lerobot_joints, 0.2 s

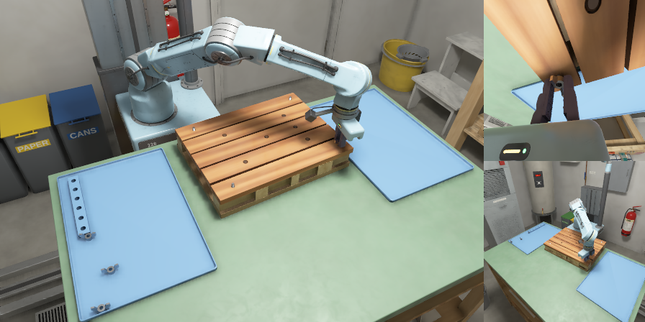R joints -25 55 34 57 -54 88 -55, 575 415 97, 0 1 -100, -99 13 0, 16. Torso joints 487. Base. Camera 1234 -187 821, -66 30 -69, 41 91 0
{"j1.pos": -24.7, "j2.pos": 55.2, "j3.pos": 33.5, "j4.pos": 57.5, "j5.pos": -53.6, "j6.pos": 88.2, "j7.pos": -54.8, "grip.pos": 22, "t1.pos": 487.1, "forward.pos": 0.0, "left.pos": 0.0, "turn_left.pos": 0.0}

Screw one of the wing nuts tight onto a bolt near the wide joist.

{"j1.pos": -26.2, "j2.pos": 55.0, "j3.pos": 30.4, "j4.pos": 56.6, "j5.pos": -50.9, "j6.pos": 87.8, "j7.pos": -38.5, "grip.pos": 16, "t1.pos": 487.0, "forward.pos": 0.0, "left.pos": 0.1, "turn_left.pos": 0.0}
